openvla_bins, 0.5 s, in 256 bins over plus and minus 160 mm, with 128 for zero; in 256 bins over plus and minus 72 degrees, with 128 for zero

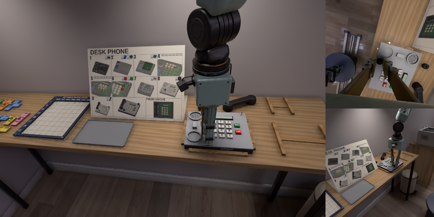R 145 88 614, 11 79 61, 5 -61 79, 24. Camera 520, -11 -79 -61

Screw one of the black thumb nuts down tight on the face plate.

128 128 128 136 190 176 19
